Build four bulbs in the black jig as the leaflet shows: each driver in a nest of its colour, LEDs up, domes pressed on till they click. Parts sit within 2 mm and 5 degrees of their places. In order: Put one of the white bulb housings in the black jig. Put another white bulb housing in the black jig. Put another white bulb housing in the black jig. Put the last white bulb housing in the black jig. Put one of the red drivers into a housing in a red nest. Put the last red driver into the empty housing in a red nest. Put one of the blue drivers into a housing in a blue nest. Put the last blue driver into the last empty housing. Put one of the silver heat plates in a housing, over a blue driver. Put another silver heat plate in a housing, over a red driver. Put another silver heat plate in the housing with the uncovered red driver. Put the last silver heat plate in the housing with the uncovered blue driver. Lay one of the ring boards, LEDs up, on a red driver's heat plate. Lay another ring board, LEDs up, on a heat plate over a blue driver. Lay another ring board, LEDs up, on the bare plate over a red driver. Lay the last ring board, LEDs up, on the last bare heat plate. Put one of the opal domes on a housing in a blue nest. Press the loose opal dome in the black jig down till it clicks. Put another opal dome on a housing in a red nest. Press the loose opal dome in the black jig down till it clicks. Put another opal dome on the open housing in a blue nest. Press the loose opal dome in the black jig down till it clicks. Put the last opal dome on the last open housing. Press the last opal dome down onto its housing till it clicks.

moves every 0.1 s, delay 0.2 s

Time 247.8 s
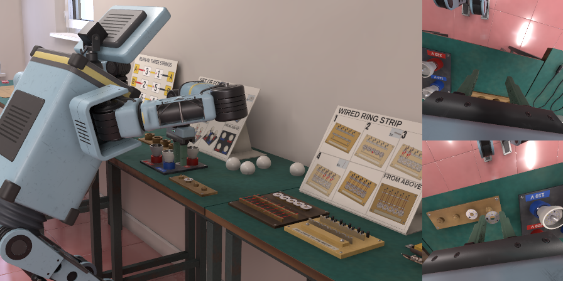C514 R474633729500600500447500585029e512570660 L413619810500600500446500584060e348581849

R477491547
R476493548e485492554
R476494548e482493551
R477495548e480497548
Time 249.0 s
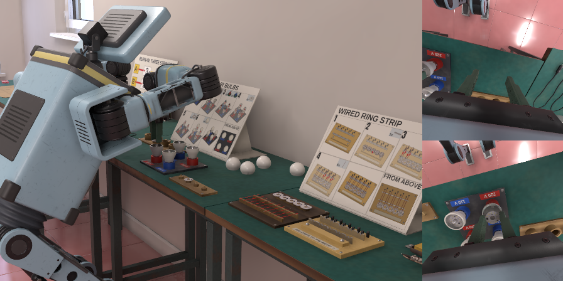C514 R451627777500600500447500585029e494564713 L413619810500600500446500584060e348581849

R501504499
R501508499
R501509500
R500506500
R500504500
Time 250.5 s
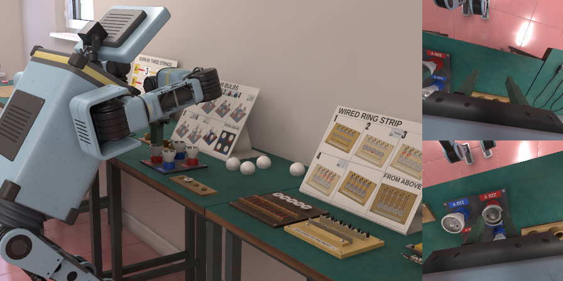C514 R451629776500600500447500585037e494565713 L413619810500600500446500584060e348581849

R523495455e523493455
R524502453e522500453
R524506454e520505452
R524508454e516505451
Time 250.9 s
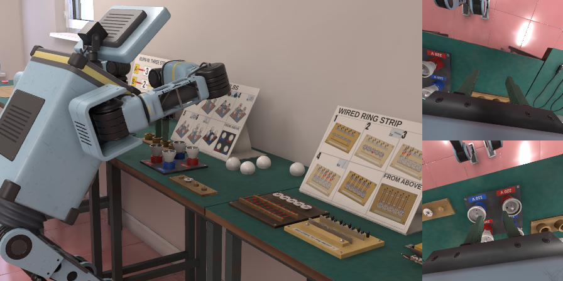C514 R458622762500600501447500585040e502561699 L413619810500600500446500584060e348581849

R524510453
R523510453
R523511453
R523513455e501511447
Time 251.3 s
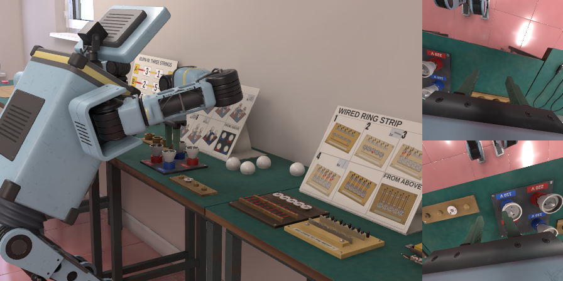C514 R469625742500600501447499585040e509563676 L413619810500600500446500584060e348581849

R522517458
R519520463
R512523476
R505521490
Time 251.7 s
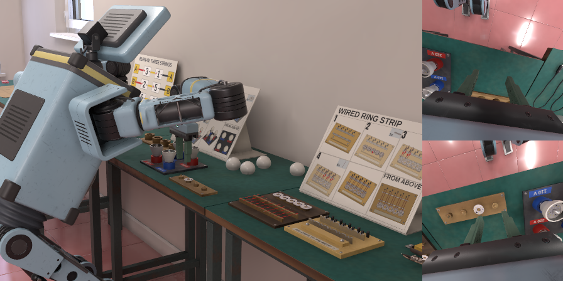C514 R479631722500600501447499585040e510569651 L413619810500600500446500584060e348581849

R501512498
R500504500
R500500500
hold
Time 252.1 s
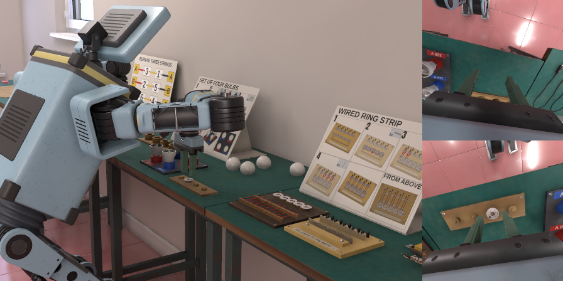C514 R482640715500600500447500585040e510575643 L413619810500600500446500584060e348581849

hold
hold
hold
R500500501
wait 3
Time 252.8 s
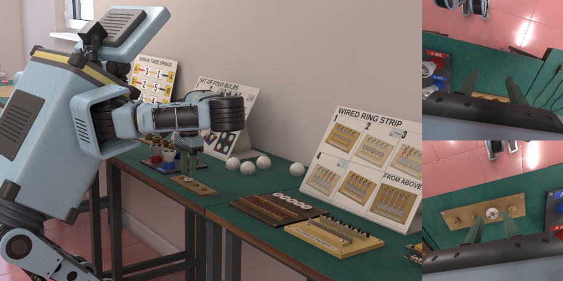C514 R482640715500600500447500585040e510575644 L413619810500600500446500584060e348581849

R500506500
R501512500
R501511500
R500507500
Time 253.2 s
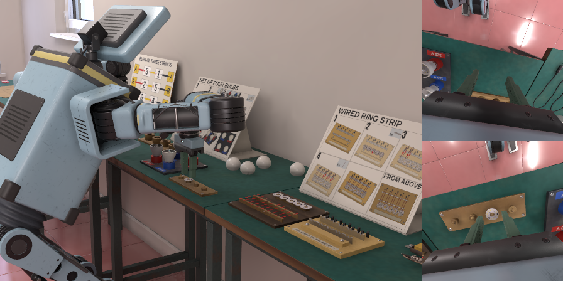C514 R482642715500600500447500585040e510575644 L412619810500600500446500584060e348581849

R500504500
R500503500
hold
hold
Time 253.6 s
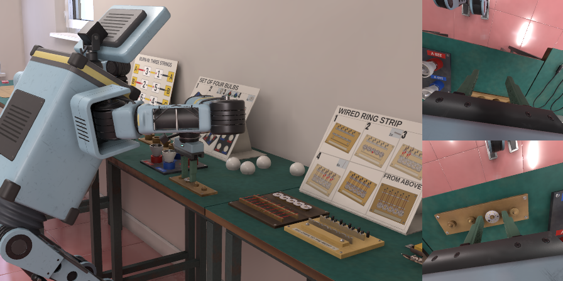C514 R482644715500600500447500585040e510577644 L412619810500600500446500584060e348581849

R500500500500500500486
hold
hold
hold
hold
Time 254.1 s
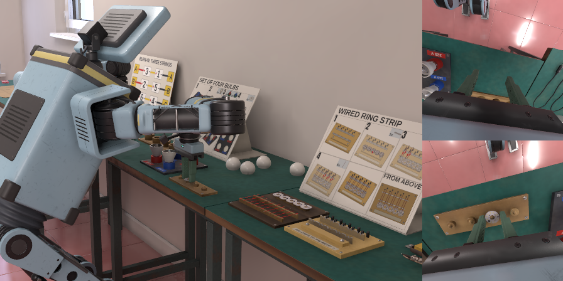C514 R482645715500600500447500585030e510577644 L413619810500600500446500584060e348581849

R500500500500500500495
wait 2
R500488500e499491499 Le500499500
R499476502e498485502
R497470515e501483515
R496471530e503481533
R495478541
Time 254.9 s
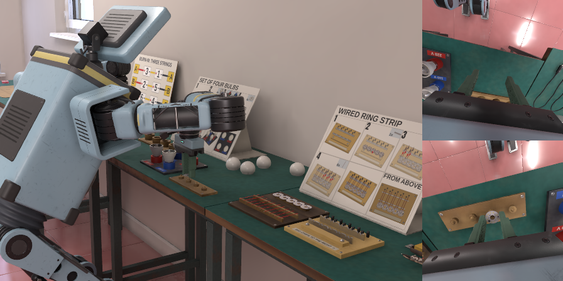C514 R482639715500600500447500585029e510574644 L413619810500600500446500584060e348581849

R493485546
R492490547
R493491548
R493491547
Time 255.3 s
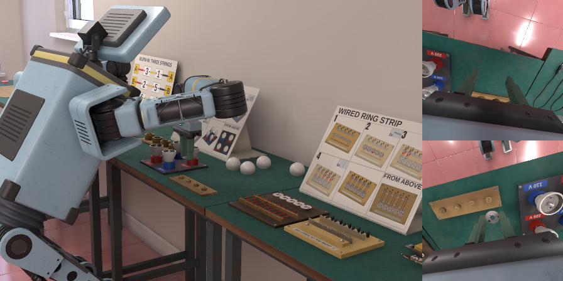C514 R480629732500600499447500585029e511567662 L413619810500600500446500584060e348581849

R493492547e490494545
R493493548e487494545
R493494549e485497544
R493494549e483500543
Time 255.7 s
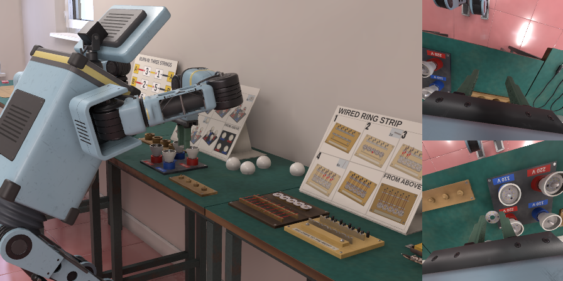C514 R477625753500600500447500585029e508565683 L413619810500600500446500584060e348581849

R493496548e480501543
R493498547e478502541
R494503543e478505537
R496509530
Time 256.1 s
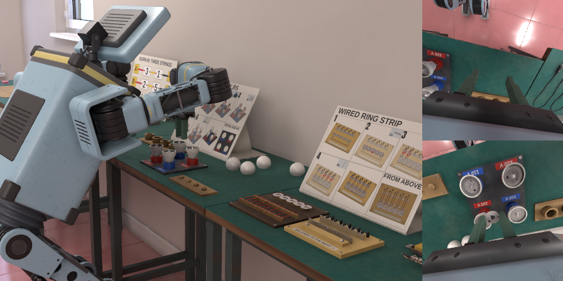C514 R473623775500600499447500585029e501564703 L413619810500600500446500584060e348581849

R498514515
R500510505
hold
hold
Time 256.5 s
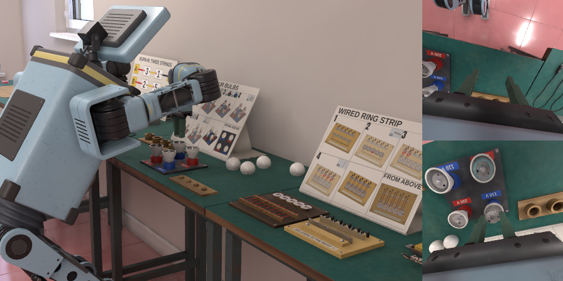C514 R471626789500600500447500585029e494567715 L412619810500600500446500584060e348581849

hold
R501504501
R501508502
R500508501
R500506500
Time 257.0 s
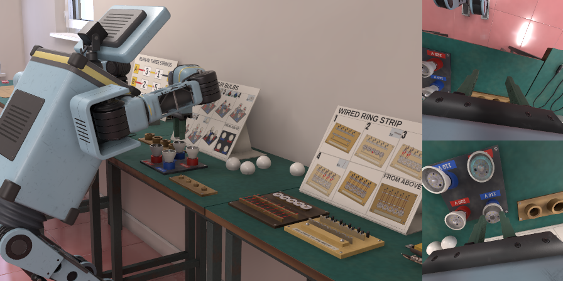C514 R471628789500600500447500585029e494568715 L412619810500600500446500584060e348581849

R500504500
R500502500500500500510
R500501500500500500508
hold
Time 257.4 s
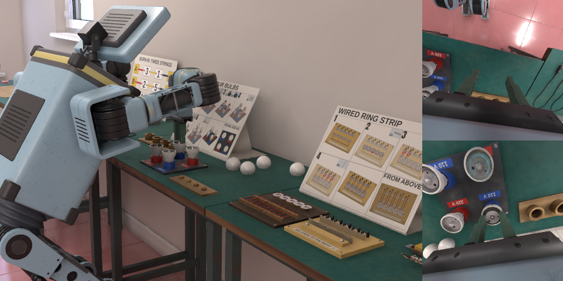C514 R471631789500600500447500585029e494570715 L413619810500600500446500584060e348581849

hold
hold
hold
R504490499
R511481497
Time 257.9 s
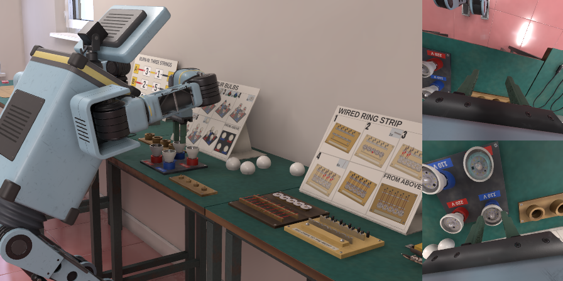C514 R471631789500600500447500585037e494570715 L413619810500600500446500584060e348581849

R526484493
R540494489501500501530e513498482
R548500487e515501478
R548501486501500501500e514503478
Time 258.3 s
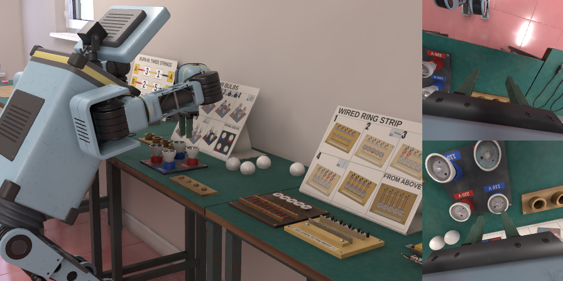C514 R480625787500600500447500585037e495568713 L412619810500600500446500584060e348581849

R547502486
R548503487501500500500
R548504487
R548505487501500501500
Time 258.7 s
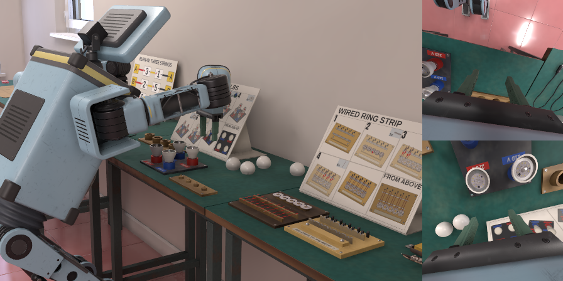C514 R501626781499600502447498585067e501569703 L412619810500600500446500584060e348581849

R547505487
R547505487501500500500e503504494
R547505487502500500500e502503496
R548506487
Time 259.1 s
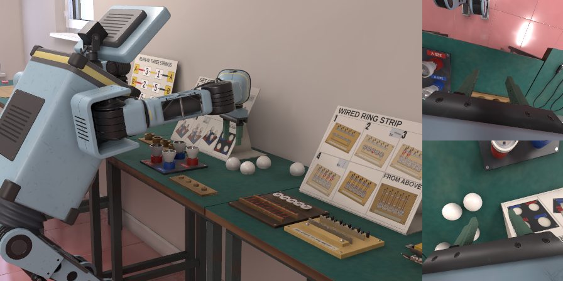C514 R522628775497600503447496584067e505573698 L413619810500600500446500584060e348581849

R545509488501500500500
R540512489501500500500
R528516492501500500500
R514517497501500500500
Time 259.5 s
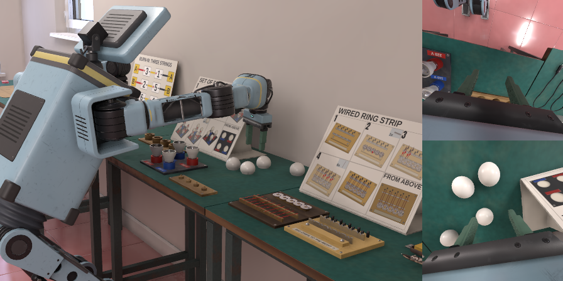C514 R543631769496600505447493584067e505576700 L413619810500600500446500584060e348581849

R505511500
hold
hold
R500514500
